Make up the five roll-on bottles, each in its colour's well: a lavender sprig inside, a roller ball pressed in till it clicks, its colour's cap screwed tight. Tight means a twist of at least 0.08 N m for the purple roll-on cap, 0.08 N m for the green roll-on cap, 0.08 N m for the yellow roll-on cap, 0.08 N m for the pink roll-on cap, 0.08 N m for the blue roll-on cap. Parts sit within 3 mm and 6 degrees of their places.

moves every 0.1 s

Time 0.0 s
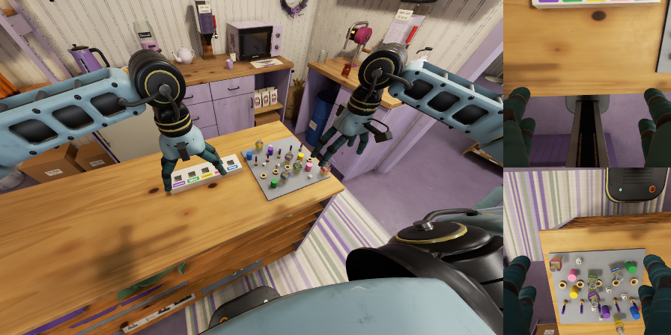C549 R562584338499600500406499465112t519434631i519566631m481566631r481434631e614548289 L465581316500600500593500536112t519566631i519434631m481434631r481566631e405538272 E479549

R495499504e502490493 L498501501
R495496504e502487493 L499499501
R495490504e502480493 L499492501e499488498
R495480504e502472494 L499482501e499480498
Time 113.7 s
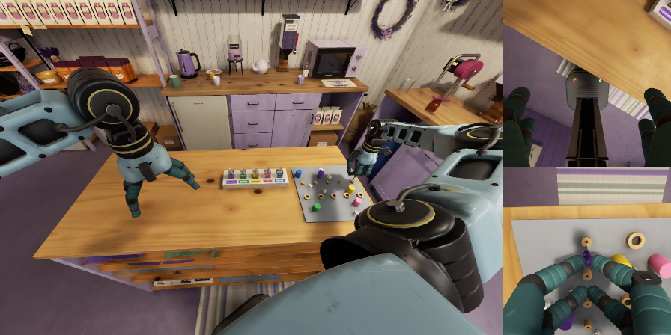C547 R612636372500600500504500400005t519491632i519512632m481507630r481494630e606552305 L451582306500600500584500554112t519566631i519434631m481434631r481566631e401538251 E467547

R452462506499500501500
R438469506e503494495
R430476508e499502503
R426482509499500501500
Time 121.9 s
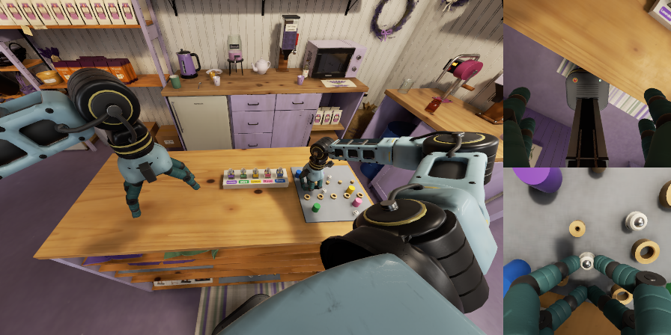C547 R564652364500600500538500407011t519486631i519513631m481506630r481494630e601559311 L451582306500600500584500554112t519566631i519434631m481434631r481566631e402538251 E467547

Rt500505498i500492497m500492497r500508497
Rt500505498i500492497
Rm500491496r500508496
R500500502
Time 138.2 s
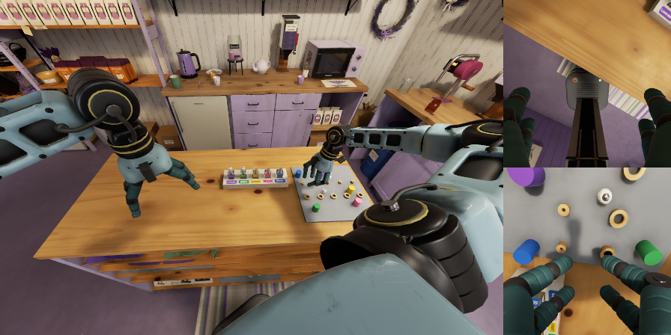C547 R566637360481598496522500402028t519478631i519522631m481522631r481478631e606549305 L451582306500600500584500554112t519566631i519434631m481434631r481566631e402538251 E467547

R552525492499500505500
R538525495499500504500
R522519498
R511512500
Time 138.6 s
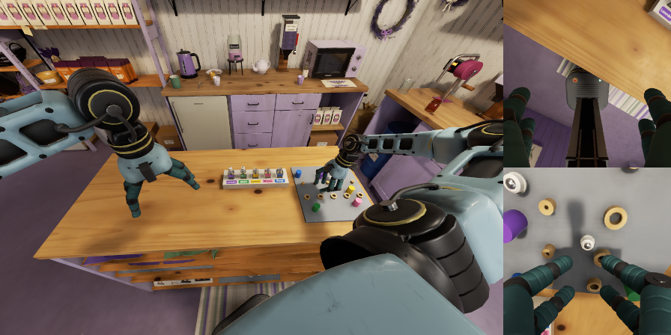C547 R577644358476597495522500402028t519478631i519522631m481522631r481478631e607547302 L451582306500600500584500554112t519566631i519434631m481434631r481566631e401538251 E467547

R504506501
R502504501500500500500
hold
hold
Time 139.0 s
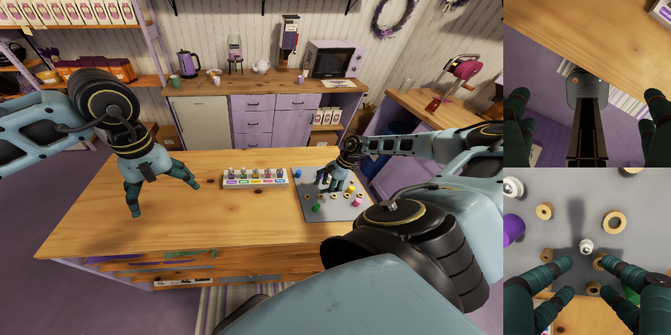C547 R578645357476597495522500402028t519478631i519522631m481522631r481478631e607547303 L451582306500600500584500554112t519566631i519434631m481434631r481566631e401538251 E467547

R500502502
Rt500503500i500497500m500497500r500503500
R500507502i500495499m500495499r500504500
R500512502499501500500i500498500m500498500r500502500
R500517502t500503499i500495499m500495499r500504499
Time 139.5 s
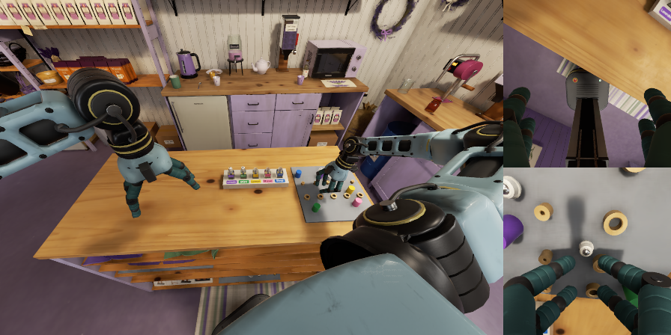C547 R578646357476597495521500402022t519481631i519519631m481519631r481481631e607548303 L451582306500600500584500554112t519566631i519434631m481434631r481566631e402538251 E467547

R500518503t500504500i500496500m500496500r500503500
R500516502r500503500
R500513502t500503501i500497501m500496501r500503501
Rt500504501i500496501m500496501r500503501
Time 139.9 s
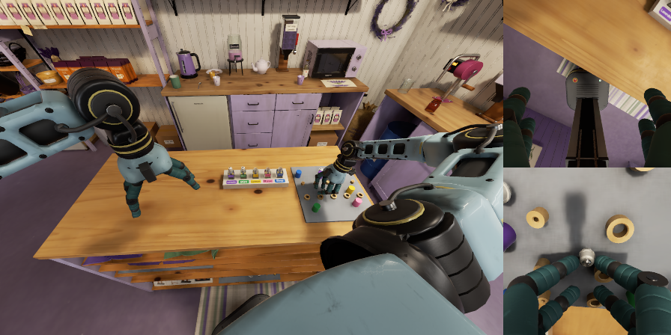C547 R578651358476597494521500402014t519485631i519515631m481514631r481485631e606550305 L451582306500600500584500554112t519566631i519434631m481434631r481566631e401538251 E467547

Rt500505500i500496500m500496500r500504500
Rt500500499i500500499m500495500r500505500
Rt500499499i500500499m500494500r500505500
Rr500504500
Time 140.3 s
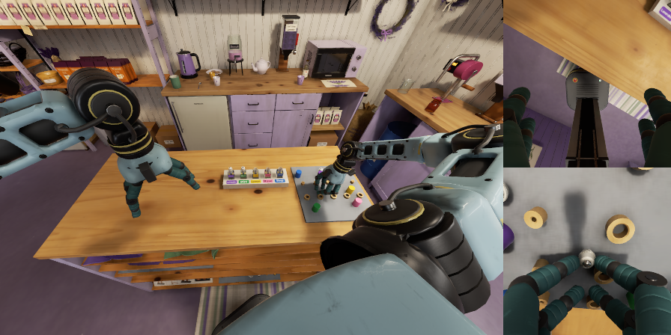C547 R578651358476597495521500402013t519485631i519515631m481508631r481490631e606551305 L451582306500600500584500554112t519566631i519434631m481434631r481566631e402538251 E467547

Rm500495500r500505500
Rr500505500
Rr500505500
Rt500503499i500496499m500495497r500504498
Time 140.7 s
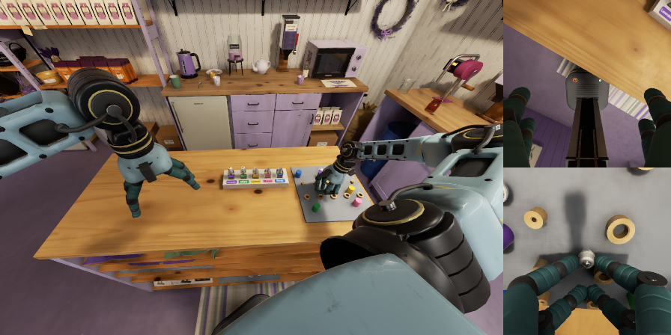C547 R578651358476597495521500402013t519485631i519515631m481507632r481493632e606551305 L451582306500600500584500554112t519566631i519434631m481434631r481566631e402538251 E467547

Rt500505498i500492497m500491495r500507496
hold
Ri500492497m500491496
Rt500504499
Rr500507497
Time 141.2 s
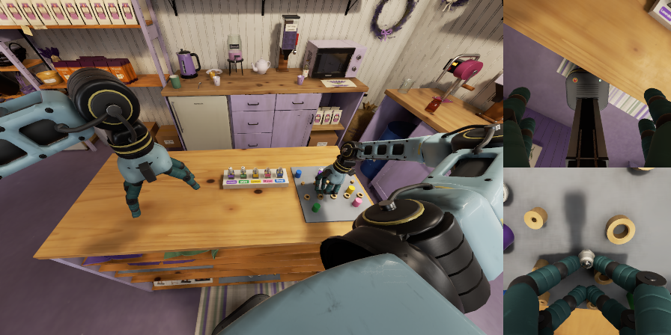C547 R578651358476597495521500402011t519486630i519513630m481505631r481493631e606551305 L451582306500600500584500554112t519566631i519434631m481434631r481566631e401538251 E467547

Ri500493498
R501501502
R499493502
R495483503
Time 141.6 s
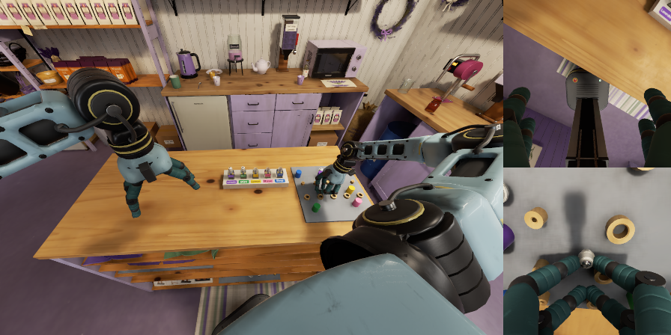C547 R578651358476597495521500402011t519486630i519513631m481505631r481493631e606551305 L451582306500600500584500554112t519566631i519434631m481434631r481566631e402538251 E467547

R482474507
R467469510
R452470514
R443473516
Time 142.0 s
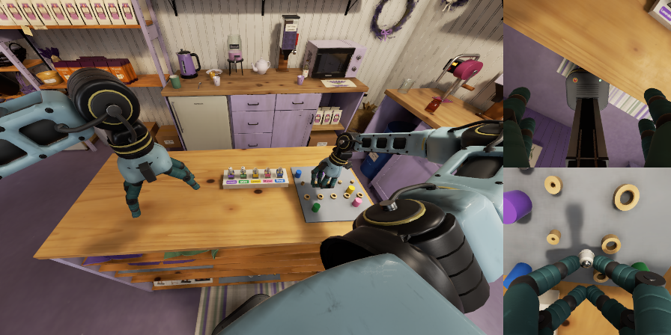C547 R569641360476597495521500402011t519486630i519513631m481505631r481493631e606549304 L451582306500600500584500554112t519566631i519434631m481434631r481566631e401538251 E467547

R438477518
R435481518
R434483519
R433486518
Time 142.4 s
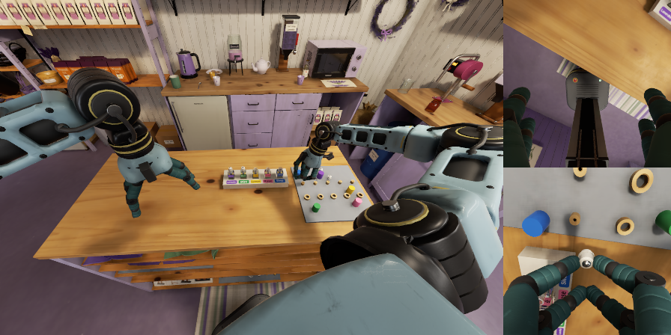C547 R549634365477597494521499402011t519486630i519513631m481505631r481493631e603555310 L451582306500600500584500554112t519566631i519434631m481434631r481566631e402538251 E467547

R432488519e473528528
R432490518e467526530
R431491519e462525530
R431492519
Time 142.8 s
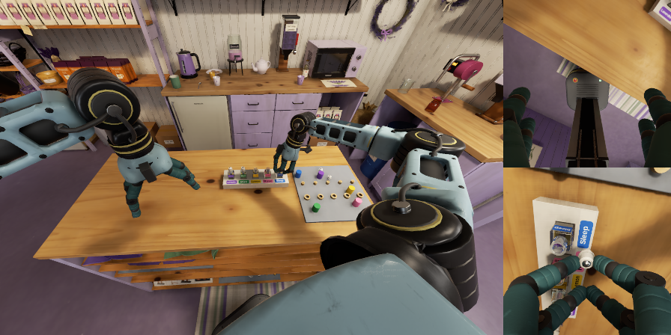C547 R528630370476597494521499402011t519486630i519513631m481505631r481493631e593565319 L451582306500600500584500554112t519566631i519434631m481434631r481566631e402538251 E467547

R433495519
R436497518
R446502514
R459505511
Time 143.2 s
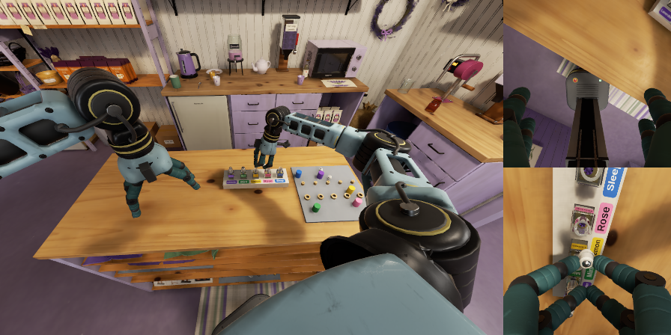C547 R508628375476597494521499402011t519486631i519513631m481505631r481493631e577572328 L451582306500600500584500554112t519566631i519434631m481434631r481566631e402538251 E467547

R475507507
hold
hold
hold
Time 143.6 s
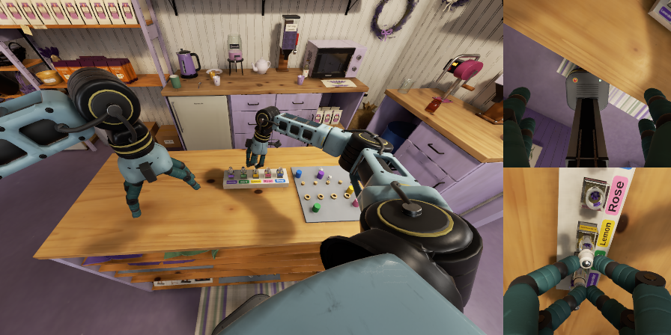C547 R502630376476597494521499402011t519486630i519513631m481505631r481493631e572573330 L451582306500600500584500554112t519566631i519434631m481434631r481566631e402538251 E467547

R500502502
hold
R500503502
R500508502
R500513501
R499516501
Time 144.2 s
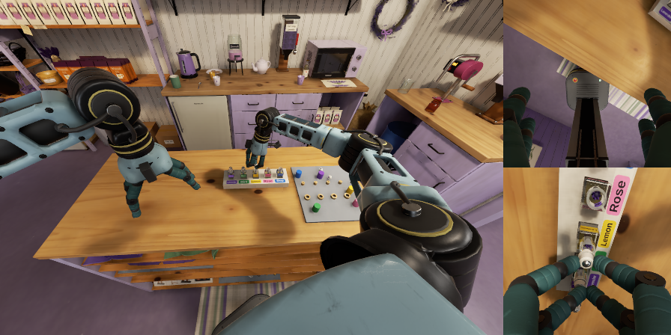C547 R502631376476597495521500402011t519486630i519513631m481505631r481493631e572574330 L451582306500600500584500554112t519566631i519434631m481434631r481566631e402538251 E467547

R499515501t500503499i500495498m500494498r500506498
Rt500501499i500498499m500498499r500502499
Rt500499500i500501500m500501500r500499500
Rt500497500i500503500m500503500r500497500
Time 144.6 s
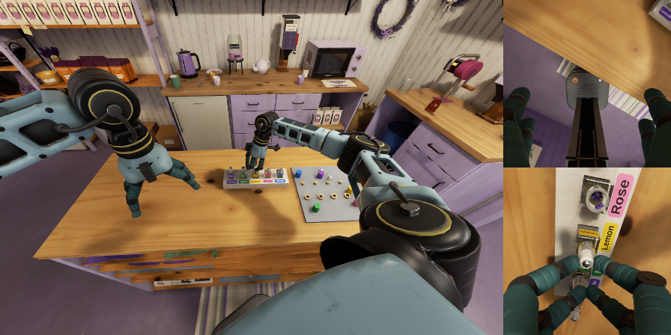C547 R501634376476597495521500402012t519485630i519514631m481506631r481492631e571575330 L451582306500600500584500554112t519566631i519434631m481434631r481566631e402538251 E467547

Rt500495500i500505500m500505500r500495500
Rt500492500i500507500m500513500r500489500
Rt500497500i500504500
hold
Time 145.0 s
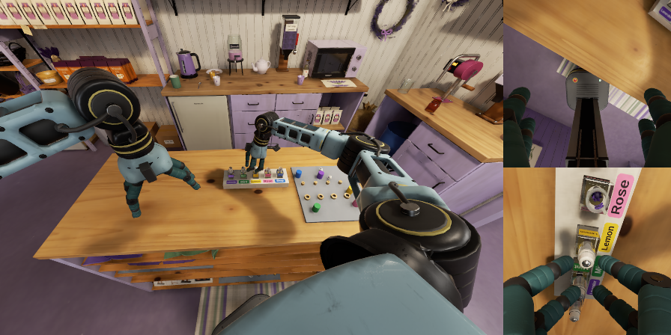C547 R501634376476597495521500402025t519479631i519520631m481516631r481483631e571575330 L451582306500600500584500554112t519566631i519434631m481434631r481566631e402538251 E467547

hold
Rt500501501m500502500
hold
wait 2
R502494502500503499500t500498500i500502500m500502500r500498500
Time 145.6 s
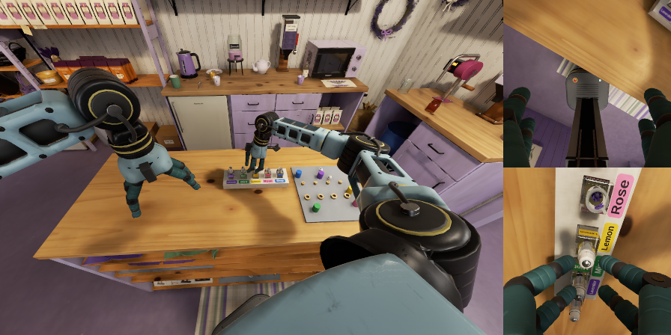C547 R502634376476597495521500402024t519480631i519520631m481520631r481480631e571575330 L451582306500600500584500554112t519566631i519434631m481434631r481566631e402538251 E467547

R506486503500507498500
R519482506501513498500r500498500
R533483509501519497500
R546489512500522496500
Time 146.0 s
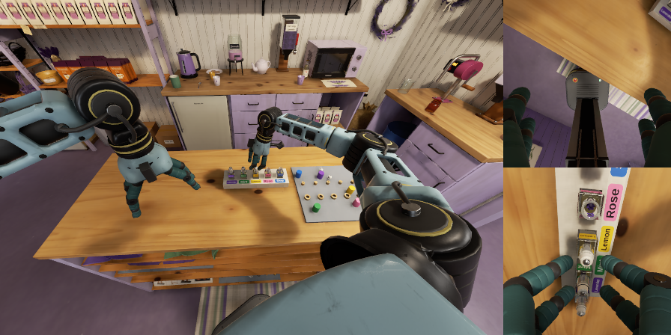C547 R506629377478597498510500400027t519478631i519522631m481522631r481478631e575573329 L451582306500600500584500554112t519566631i519434631m481434631r481566631e402538251 E467547

R554496513499524496500
R558502514499524496500
R559506514499524496500
R560509515499525495500
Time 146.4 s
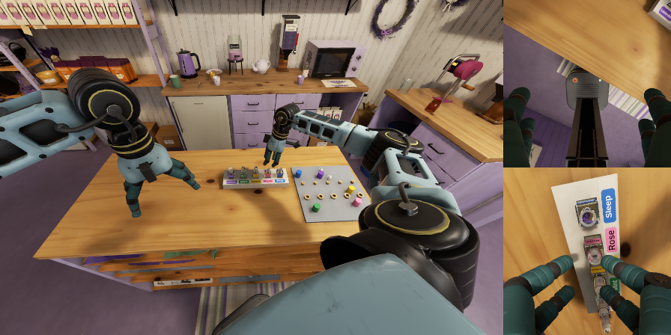C547 R523628381482598503484500401027t519478631i519522631m481522631r481478631e584569325 L451582306500600500584500554112t519566631i519434631m481434631r481566631e402538251 E467547

R560511515499525495500
R560512515498525495500
R559513515498524496500
R559514515498524496500
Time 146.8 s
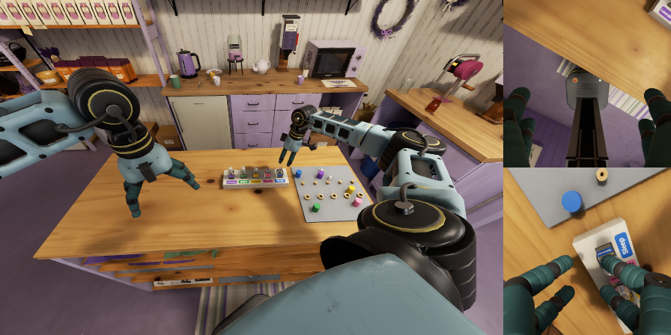C547 R539631385487599505461500408027t519478631i519522631m481522631r481478631e591566321 L451582306500600500584500554112t519566631i519434631m481434631r481566631e402538251 E467547

R559516515498524496500
R558517514498525496500
R558518515497525496500
R558519514497525496500
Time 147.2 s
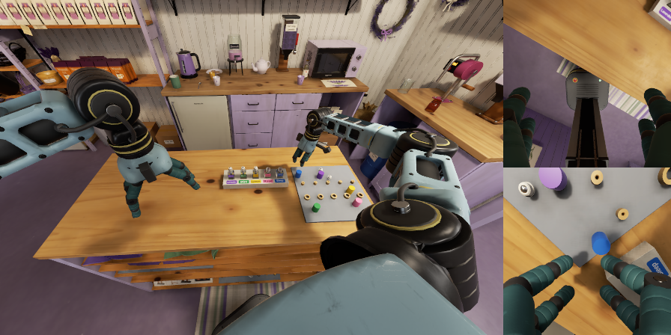C547 R560636389493600505436500424027t519478631i519522631m481522631r481478631e593565319 L451582306500600500584500554112t519566631i519434631m481434631r481566631e402538251 E467547

R558520515497524496500
R555520514497524496500
R551521513496524497500
R541520511496525497500
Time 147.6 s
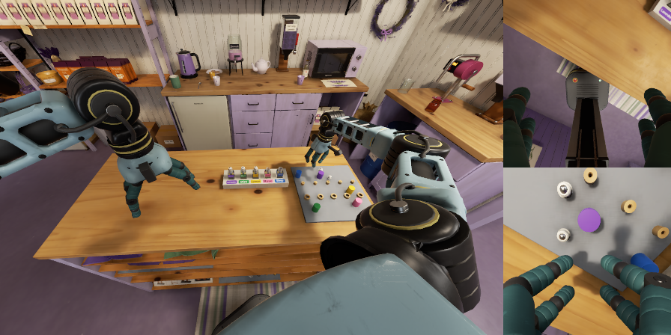C547 R577641393497600503418499443027t519478631i519522631m481522631r481478631e591568320 L451582306500600500584500554112t519566631i519434631m481434631r481566631e401538251 E467547

R530518509496524497500
R518513506498517498500
hold
R504505503500504499500
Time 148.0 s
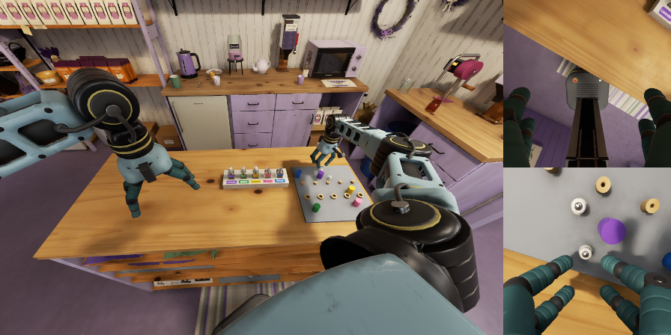C547 R585645394500600500408500461027t519478631i519522631m481522631r481478631e587571322 L451582306500600500584500554112t519566631i519434631m481434631r481566631e402538251 E467547

R501503503
hold
hold
R500508504t500501500m500499500r500501500
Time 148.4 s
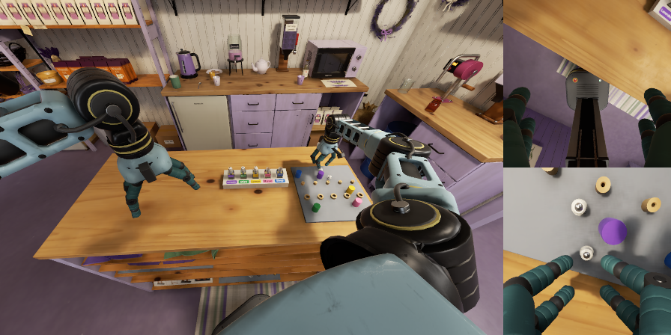C547 R585646394500600500407500463027t519478631i519522631m481522631r481478631e587571323 L451582306500600500584500554112t519566631i519434631m481434631r481566631e401538251 E467547

R500513505t500505499i500495499m500494499r500506499
R500518505t500503500i500497500m500497500r500503500
R501519504t500504499i500495499m500495499r500505499
R500517503t500504500i500497500m500496500r500504500
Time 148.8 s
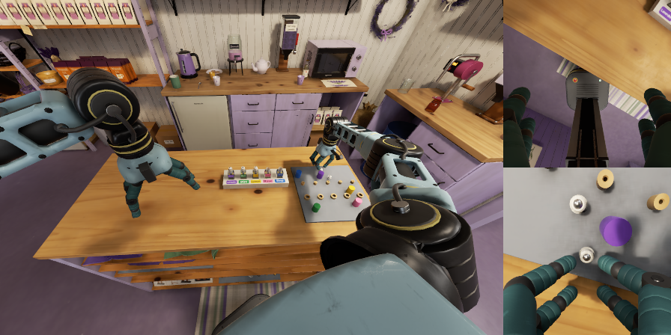C547 R585649395500600500407500462020t519482631i519518630m481518631r481482631e584573324 L451582306500600500584500554112t519566631i519434631m481434631r481566631e401538251 E467547

R501513503t500505500i500496500m500495500r500504500
R500509503m500496500r500504500
R501506503t500505500i500497500m500496500r500504500
Rt500505500i500499500m500495500r500504500
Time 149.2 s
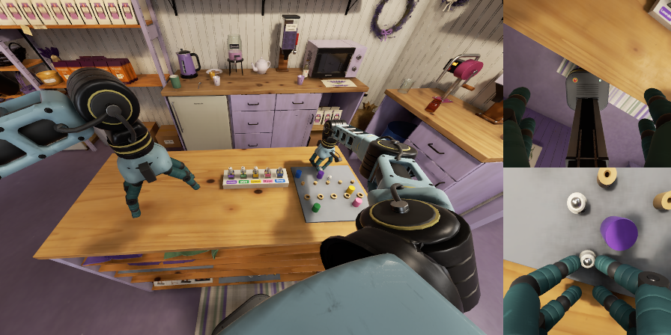C547 R585652395500600500407500462012t519487631i519515631m481513631r481487631e583574324 L451582306500600500584500554112t519566631i519434631m481434631r481566631e402538251 E467547

Rt500499500i500501500r500504500
Rm500495500r500504500
Rm500495500r500504500
Rm500495500r500504500
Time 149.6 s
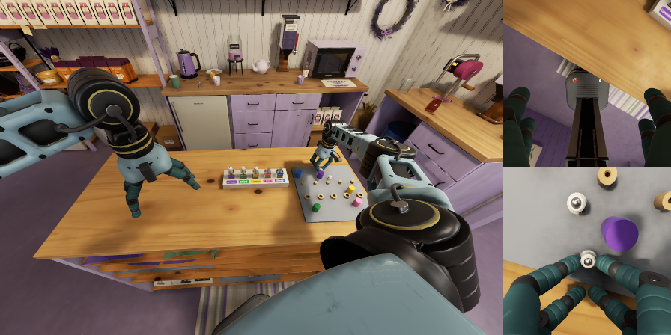C547 R585652395500600500407500462014t519486631i519516631m481508631r481491631e583574324 L451582306500600500584500554112t519566631i519434631m481434631r481566631e402538251 E467547

Ri500501500r500504500
Rt500502499i500499500m500498499r500501499
R502503504t500505498i500493498m500493497r500506497
Rt500505500i500496500m500498500r500504500
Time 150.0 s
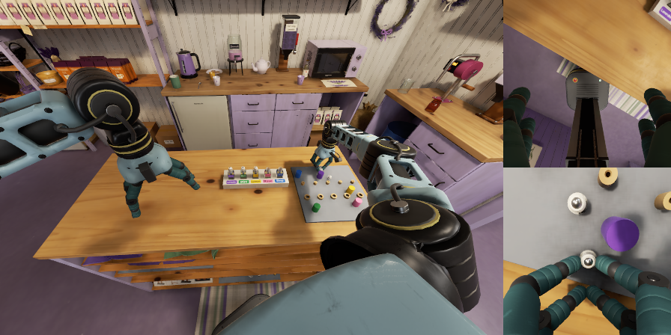C547 R585652395500600500407500462011t519488630i519515631m481505631r481493631e583574324 L451582306500600500584500554112t519566631i519434631m481434631r481566631e402538251 E467547

Rt500499500i500499500m500498499r500501500
Rt500502499i500495498m500493497r500506497
Rt500504498i500493497m500491496r500508496
Rt500505498i500493497m500491496
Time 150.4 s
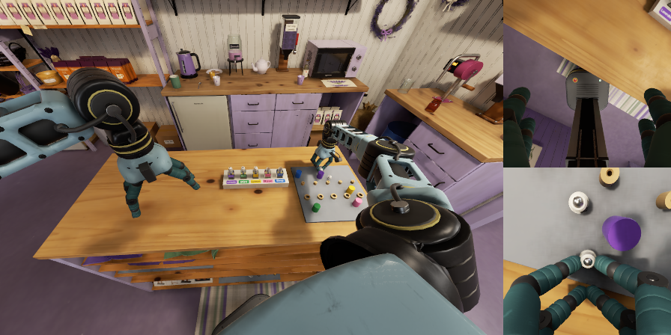C547 R585652395500600500407500462011t519488630i519514630m481505631r481493631e582575324 L451582306500600500584500554112t519566631i519434631m481434631r481566631e402538251 E467547

hold
R499497503i500494498
R498488502
R489478501
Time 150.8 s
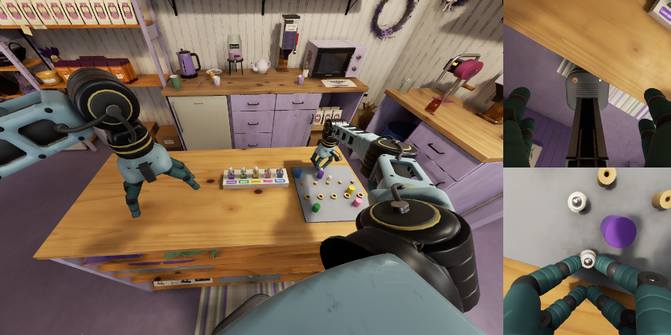C547 R585650395500600500407500463010t519488630i519514630m481505631r481493631e583574324 L451582306500600500584500554112t519566631i519434631m481434631r481566631e402538251 E467547

R475470498
R459467495
R446469492
R439473490
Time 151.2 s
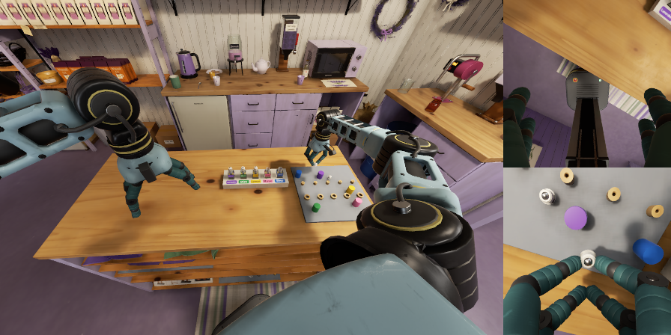C547 R572640393501600500407501463010t519488630i519514630m481505631r481493631e588569322 L451582306500600500584500554112t519566631i519434631m481434631r481566631e401538251 E467547

R434478489
R432481489499500501500
R431485489
R430487489e484500511
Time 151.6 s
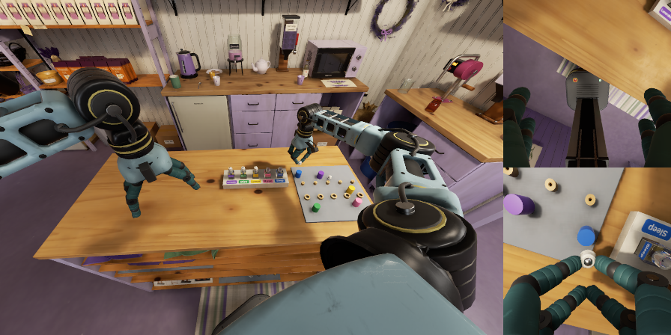C547 R551633389500600500407500463010t519488630i519514630m481505631r481493631e587568323 L451582306500600500584500554112t519566631i519434631m481434631r481566631e402538251 E467547

R429489489
R430492489
R431495488
R439499490
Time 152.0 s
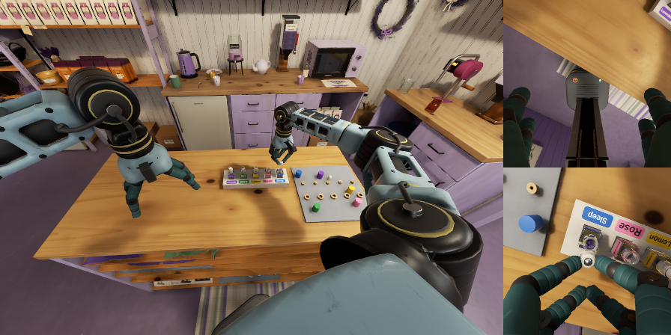C547 R530630385500600500407500463010t519488630i519514630m481505631r481493631e579570327 L451582306500600500584500554112t519566631i519434631m481434631r481566631e402538251 E467547

R451503492
R466505495
R481505498
R492504500
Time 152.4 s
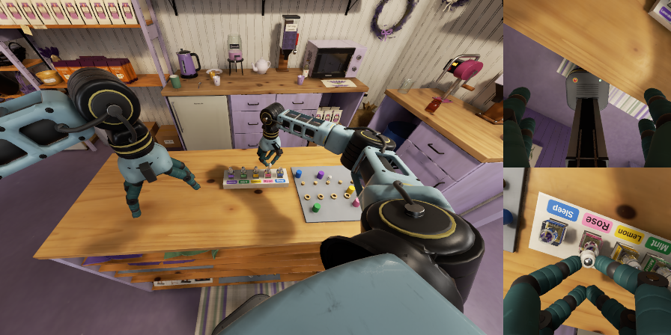C547 R519631383500600500407500463010t519488630i519514630m481505631r481493631e573572330 L451582306500600500584500554112t519566631i519434631m481434631r481566631e402538251 E467547

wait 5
R500502501
hold
hold
hold
R500507501
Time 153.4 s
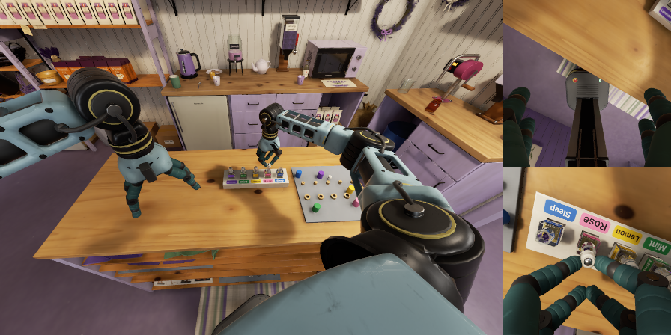C547 R518631383500600500407500463010t519488630i519514630m481505631r481493631e572572330 L451582306500600500584500554112t519566631i519434631m481434631r481566631e402538251 E467547

R500512501
R500515501
R500513502t500503499i500495499m500493497r500506498
R500509502t500501500i500498500m500498499r500502499
